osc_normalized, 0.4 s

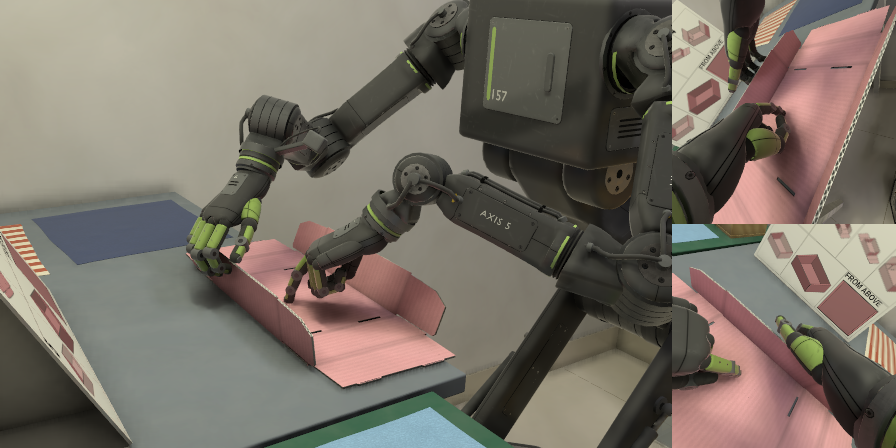R 530 -83 41, -8 14 -99, 97 22 -5, 0, tips 64 96 80, 22 82 105, 4 84 111, -13 78 106, -32 68 91. L 448 21 8, 2 -3 -100, -78 62 -3, 0, tips 33 -78 94, 30 -110 121, 5 -40 64, -10 -37 58, -22 -38 55. Base. Camera 981 828 438, -53 -79 -31, -84 54 3

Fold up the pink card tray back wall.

[-0.032, -0.003, 0.010, 0.000, 0.000, 0.000, 1.00, 0.000, 0.000, 0.000, 0.004, -0.006, 0.000, 0.000, 0.000, 0.000, 0.000, 0.000, 0.000, -0.002, 0.016, 0.008, 0.000, 0.000, 0.000, 0.000, 0.000, 0.000, 1.00, 0.000, 0.000, 0.000, -0.007, -0.001, 0.001, 0.000, 0.000, 0.000, 0.000, 0.000, 0.000, 0.000, 0.000, 0.000, 0.000, 0.000, 0.000]
